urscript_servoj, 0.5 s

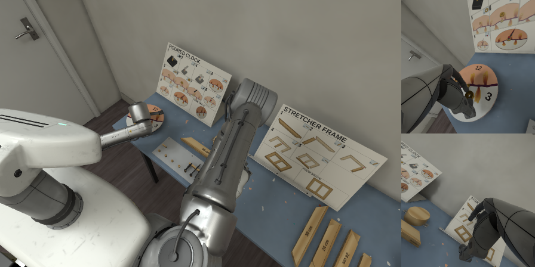R joints 101 17 -146 144 -159 114 -2, 457 -230 192, 52 -9 -85, 84 -11 53, 41, tips 12 11 130, 16 90 132, 6 47 80, -11 44 72. L joints 18 34 -37 112 1 -104 88, 563 306 74, -1 0 -100, -66 -75 1, 8, tips 17 -35 122, 18 -70 123, 7 -48 70, -11 -46 62. Torso joints 871. Base. Camera 65 -276 1004, 50 27 -82, 47 -88 -1
servoj([1.7627, 0.3029, -2.5554, 2.5111, -2.7754, 1.9911, -0.0392]) # right
rq_move(153) # right
set_thumb([0.012, 0.011, 0.130]) # right
set_index([0.016, 0.090, 0.132]) # right
set_middle([0.006, 0.047, 0.080]) # right
set_ring([-0.011, 0.044, 0.072]) # right
servoj([0.3090, 0.5931, -0.6458, 1.9632, 0.0169, -1.8226, 1.5425]) # left
rq_move(236) # left
set_thumb([0.017, -0.035, 0.122]) # left
set_index([0.018, -0.070, 0.123]) # left
set_middle([0.007, -0.048, 0.070]) # left
set_ring([-0.011, -0.046, 0.062]) # left
set_torso([0.871])
set_base([0.000, 0.000, 0.0000])

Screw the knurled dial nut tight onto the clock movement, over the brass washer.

servoj([1.7634, 0.3037, -2.5559, 2.5123, -2.7755, 1.9913, -0.0388]) # right
rq_move(154) # right
set_index([0.017, 0.090, 0.131]) # right
servoj([0.2880, 0.6885, -0.5634, 1.9116, 0.0910, -1.7013, 1.4896]) # left
rq_move(255) # left
set_thumb([0.017, -0.038, 0.121]) # left
set_index([0.018, -0.066, 0.122]) # left
set_ring([-0.011, -0.045, 0.062]) # left
set_base([0.000, 0.000, 0.0003])
